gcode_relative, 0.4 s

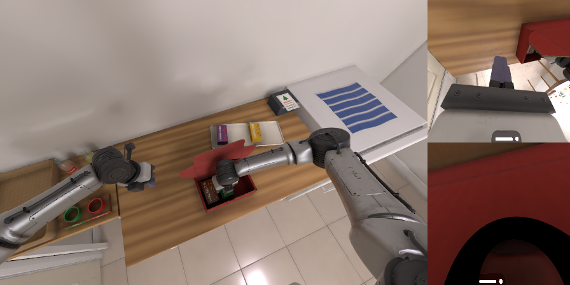R 384 -141 36, 0 0 -100, -2 -100 0, 57. L 460 113 193, -6 -27 -96, -22 -94 27, 0. Base. Camera 221 -25 764, 45 -19 -87, -38 -92 0

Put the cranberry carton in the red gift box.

T1 G91 G1 X-0.4 Y-1.4 Z66.0 A0.0 B0.0 C0.0 S62.0
T2 G91 G1 X0.0 Y0.0 Z0.0 A0.0 B0.0 C0.0 S0.4
